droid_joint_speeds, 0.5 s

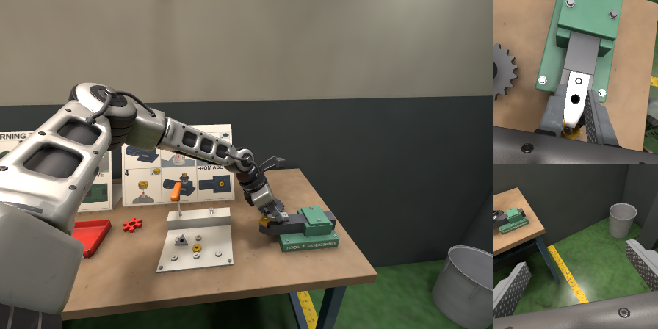R joints 124 127 -36 138 -43 93 8, 165 -330 426, 85 23 -47, 32 -94 12, 110. L joints -66 131 38 86 -46 32 -39, 556 269 97, 35 -39 -85, -73 -69 1, 22. Torso joints 451. Base. Head 36 26. Camera 114 54 496, 72 53 -44, 59 -81 0

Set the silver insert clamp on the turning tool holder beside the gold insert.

[0.00, 0.00, 0.00, 0.00, 0.00, 0.00, 0.00, 0.00, -0.01, 0.00, 0.00, 0.00, 0.00, -0.01, 0.00, 0.67, 0.000, 0.000, 0.000, 0.000, 0.00, 0.00]
